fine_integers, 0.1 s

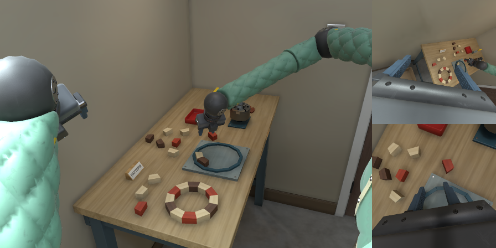R 737 -424 910, 39 -37 -84, -69 -73 1, 46. L 710 255 1271, 57 -49 -66, -39 -87 31, 110. Base. Camera 227 547 1539, 47 -75 -47, -86 -51 -5
73663,-42384,91032,26299,-10413,7604,4568,71000,25490,127148,24934,-3573,9607,11000,0,0,0

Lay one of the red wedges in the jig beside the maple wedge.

74677,-47982,90371,27146,-9427,7414,4568,71071,25456,127108,24941,-3563,9584,11000,0,0,0
